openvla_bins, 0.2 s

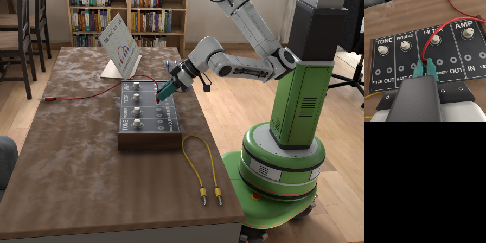R -72 -91 1262, -73 62 27, -11 -50 86, 13. Base. Camera 655, 6 -86 -50

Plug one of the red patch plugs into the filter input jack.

128 132 131 128 128 128 0 128 128 128
